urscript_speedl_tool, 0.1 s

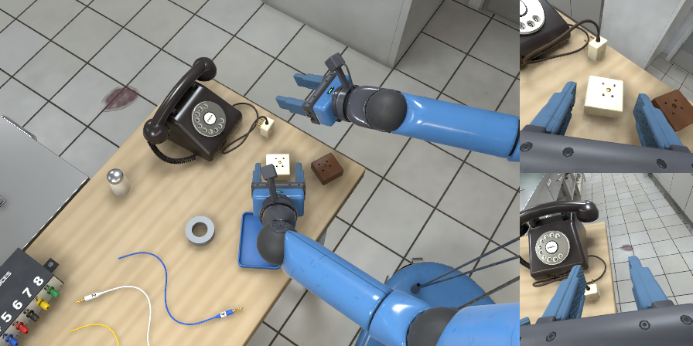R 35 981 668, -73 46 51, 57 0 82, 54. L 5 1063 529, 1 50 87, 100 -1 -1, 72. Camera 1104, -3 90 44, 100 3 0

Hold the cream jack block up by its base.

speedl(in_tool([0.000, 0.001, 0.000, 0.00, 0.00, 0.00]), a=5) # right
rq_move(109) # right
speedl(in_tool([-0.035, 0.003, 0.056, 0.00, 0.00, 0.00]), a=5) # left
rq_move(60) # left
